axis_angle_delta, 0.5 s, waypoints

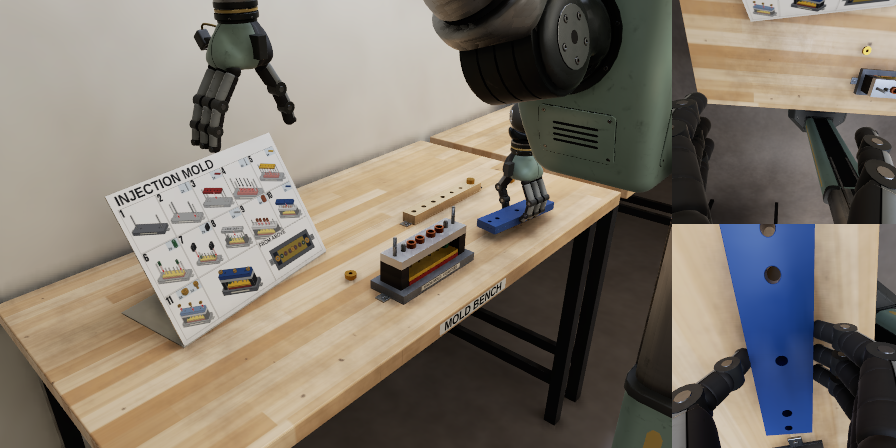R 382 -367 44, -2 1 -100, -99 15 2, 50, tips 0 -37 144, 23 31 146, 0 31 146, -23 31 147. L 439 348 413, 0 0 -100, 0 -100 0, 126, tips 0 76 145, 23 -74 147, 0 -74 147, -23 -74 147. Base. Camera -247 810 655, 66 -60 -45, -69 -73 -4

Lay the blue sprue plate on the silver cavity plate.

right position: 1.0 5.4 10.2; rotation: -0.32 -0.16 0.94 1.4; gripper: 3.5; thumb: 0.0 2.6 -0.7; index: 0.0 -1.4 -0.3; middle: 0.0 -1.4 -0.3; ring: 0.0 -1.4 -0.3
left position: -0.1 0.0 0.0; rotation: -0.51 -0.86 0.00 0.1
base: 0.0 0.0 0.0
